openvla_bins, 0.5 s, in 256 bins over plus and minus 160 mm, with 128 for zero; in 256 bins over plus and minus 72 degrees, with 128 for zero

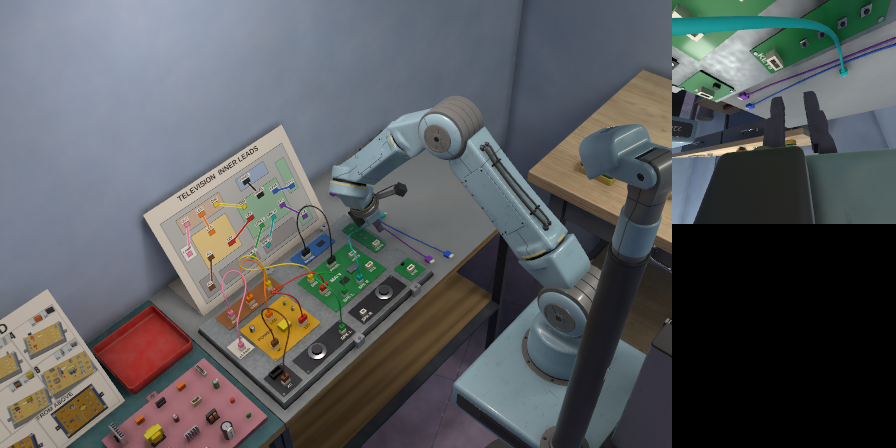R 103 5 1749, 38 51 77, -48 -61 64, 20. Base. Camera 1343, -7 -70 -71

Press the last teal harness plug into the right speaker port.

131 103 167 143 118 88 72 128 128 128
